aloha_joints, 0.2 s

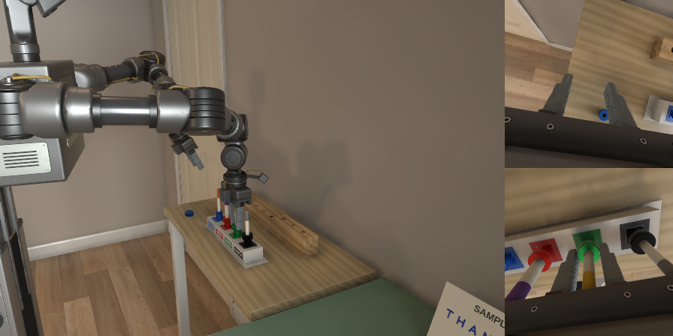R joints 88 5 -110 75 -70 3 -32, 555 -68 78, 0 0 -100, 23 -97 0, 29. L joints 102 43 -119 129 -72 -33 9, 492 315 162, 44 11 -89, 25 -97 0, 45. Torso joints 783. Base. Camera 326 -1184 582, 23 93 -28, 97 -25 -2
[1.773, 0.750, -2.076, 2.258, -1.264, -0.582, 0.159, 0.41, 1.528, 0.080, -1.917, 1.306, -1.223, 0.049, -0.564, 0.27, 0.783, 0.000, 0.000, 0.000]

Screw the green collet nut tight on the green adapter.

[1.756, 0.660, -2.089, 2.205, -1.275, -0.462, 0.339, 0.41, 1.522, 0.079, -1.908, 1.299, -1.231, 0.044, -0.071, 0.23, 0.783, 0.000, 0.000, 0.000]
